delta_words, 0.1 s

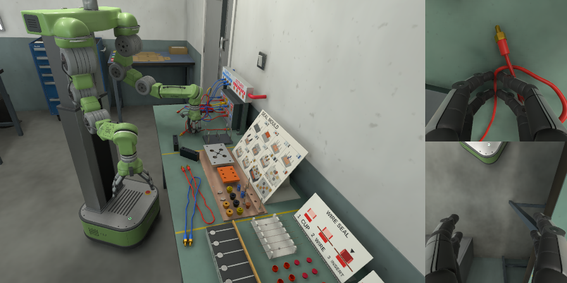R -281 704 746, 0 100 0, 93 0 35, 126, tips 18 -74 147, 18 74 147, -18 74 147, -18 -74 147. L -71 740 1314, 0 100 0, -50 0 87, 3, tips 19 8 148, 18 -11 148, -18 -10 147, -18 8 147. Base. Camera 756, 3 52 85, 100 -6 0

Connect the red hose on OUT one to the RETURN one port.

R right 0 L left 23 down 5 near 12 ccw 6 tipleft 1 close 3t500482491i500525488m500523488r500477488 B500500500
